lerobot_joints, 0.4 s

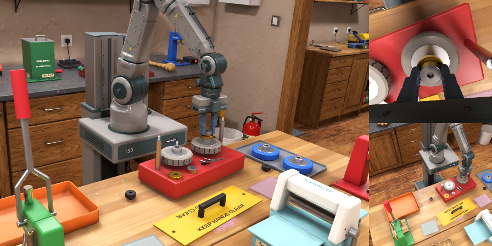R joints -18 8 -6 126 1 46 -160, 424 83 141, 1 0 -100, 16 99 0, 30. Torso joints 539. Base. Camera 1319 -788 599, -72 61 -33, 63 77 7
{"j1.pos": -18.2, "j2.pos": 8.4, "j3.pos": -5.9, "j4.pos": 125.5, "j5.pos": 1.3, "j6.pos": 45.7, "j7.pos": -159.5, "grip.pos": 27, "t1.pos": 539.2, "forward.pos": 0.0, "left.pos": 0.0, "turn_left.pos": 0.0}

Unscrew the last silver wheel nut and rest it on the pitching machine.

{"j1.pos": -17.8, "j2.pos": 8.3, "j3.pos": -5.6, "j4.pos": 125.7, "j5.pos": 1.2, "j6.pos": 45.6, "j7.pos": -161.9, "grip.pos": 37, "t1.pos": 539.2, "forward.pos": 0.0, "left.pos": 0.0, "turn_left.pos": 0.0}
